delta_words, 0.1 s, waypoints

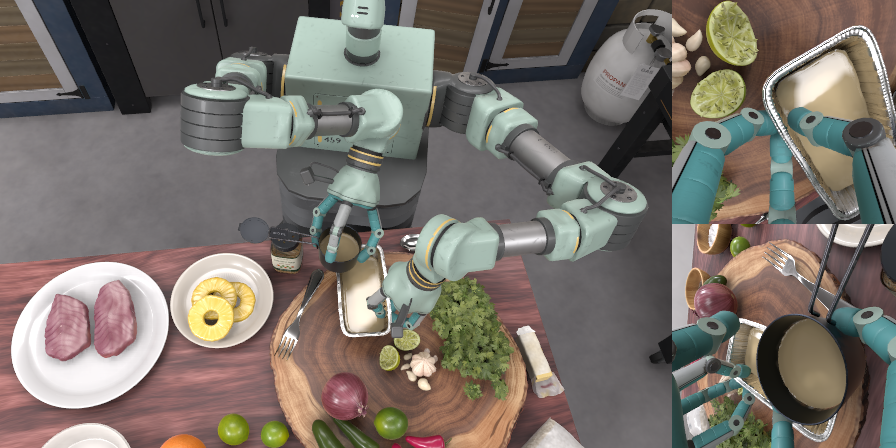R 21 867 462, -27 67 -70, 24 75 62, 77, tips 0 -45 146, 41 23 147, -42 22 147. L 112 918 366, -26 97 -3, -96 -26 -11, 6, tips 0 12 146, 7 -6 146, -9 -8 145. Camera 1019, 2 86 51, 100 -2 0

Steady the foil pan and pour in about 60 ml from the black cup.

R right 2 up 2 tipaway 3 ccw 2 tipleft 2 close 15t500500500i477496495m526496494 L right 0 tipaway 0 close 6t500495498i498504498m502504499
